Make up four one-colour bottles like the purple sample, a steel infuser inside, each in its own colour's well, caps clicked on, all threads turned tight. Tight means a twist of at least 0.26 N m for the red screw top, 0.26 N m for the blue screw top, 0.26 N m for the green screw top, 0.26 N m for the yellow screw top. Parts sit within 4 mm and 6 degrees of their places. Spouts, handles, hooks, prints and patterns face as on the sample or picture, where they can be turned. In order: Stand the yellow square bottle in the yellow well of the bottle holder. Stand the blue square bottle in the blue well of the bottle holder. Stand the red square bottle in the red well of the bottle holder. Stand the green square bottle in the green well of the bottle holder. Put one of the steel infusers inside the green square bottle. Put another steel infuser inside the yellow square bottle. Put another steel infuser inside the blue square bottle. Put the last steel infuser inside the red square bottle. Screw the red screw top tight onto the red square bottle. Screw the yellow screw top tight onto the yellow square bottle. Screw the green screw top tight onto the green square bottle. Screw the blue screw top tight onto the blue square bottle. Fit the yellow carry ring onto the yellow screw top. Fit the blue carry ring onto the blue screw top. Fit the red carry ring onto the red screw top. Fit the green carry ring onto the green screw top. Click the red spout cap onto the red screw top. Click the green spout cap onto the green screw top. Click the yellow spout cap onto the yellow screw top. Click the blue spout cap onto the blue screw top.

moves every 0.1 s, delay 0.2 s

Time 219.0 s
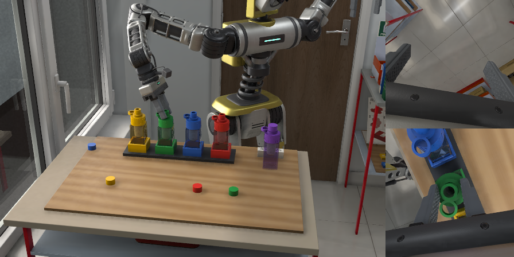C525 R476672651540590485466500406032e448603728 L657600723500600500587500549110e654567791

R500500500500500500512
hold
R500498500
R500487500
R501475498500500501500
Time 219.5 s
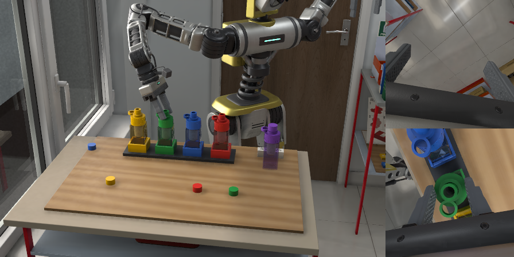C525 R476672651540590485466500406044e448603728 L657600723500600500587500549110e654567791

R505470489501500503500
R509474477502501504503
R514493465503501506500
R517513459503500507500
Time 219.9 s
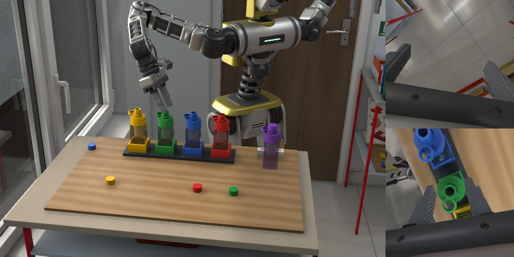C525 R477663649538591486466500406044e448600727 L657600723500600500587500549110e654567791

R517523456503500508500
R517524456503501508500
R518524457503501508500e501522442
R517524457502501508500
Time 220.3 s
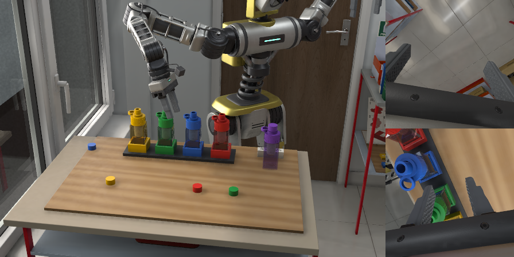C525 R484665632529595490465501406047e447599705 L657600723500600500587500549110e654567791

R517523457502501508500
R517523457503501509500
R517523456503501509500
R516524456503501508500
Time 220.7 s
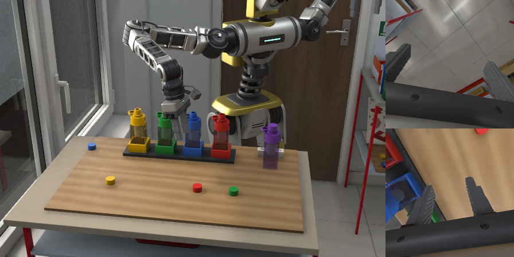C525 R492675614517598494464501407047e449611681 L657600723500600500587500549110e654567791

R516525458502500508500
R515526463502500508500
R510526475501500506500
R505523488500500503500
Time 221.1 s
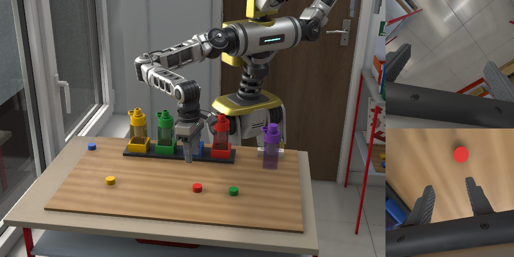C525 R499686596506600499463501407047e462635660 L657600723500600500587500549110e654567791

R500514496
hold
hold
hold
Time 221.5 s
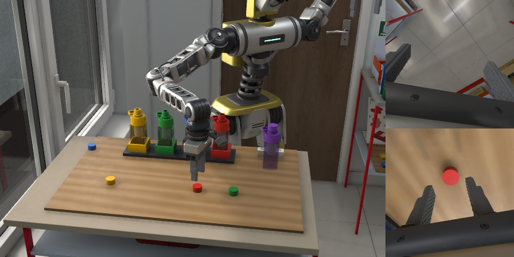C525 R502695589500600500462500407047e471642654 L657600723500600500587500549110e654567791

R500506500
R500514500
R500521500
R500523500
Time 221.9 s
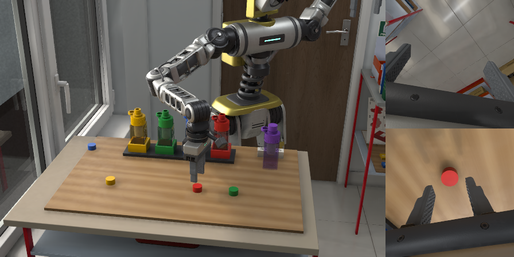C525 R502697589500600500462500407047e471642654 L657600723500600500587500549110e654567791

R500521500
R500514500
R500507500
hold
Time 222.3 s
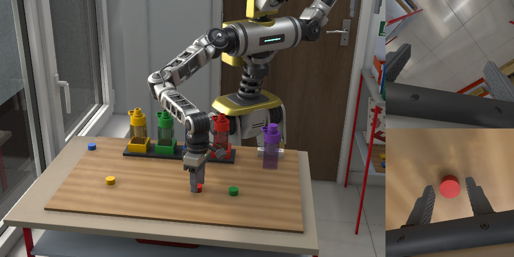C525 R502705589500600500462500407047e472645654 L657600723500600500587500549110e654567791

hold
R500500500500500500472
hold
hold
